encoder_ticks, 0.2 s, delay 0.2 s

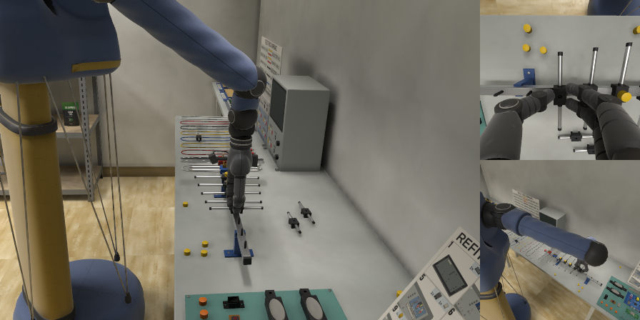R joints 88 119 -123 111 -58 -11 26, 170 -797 106, -1 0 -100, 61 79 0, 18, tips 0 -21 176, 15 19 178, -15 21 177. Torso joints 908. Base. Camera -588 -1599 676, 64 67 -37, 74 -67 6
3044,3404,654,3307,1394,1926,2342,18,0,-21,176,15,19,178,-15,21,177,908,0,0,2048

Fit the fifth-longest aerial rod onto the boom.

3045,3401,645,3303,1403,1925,2340,3,0,2,165,15,0,171,-15,3,171,908,0,0,2048
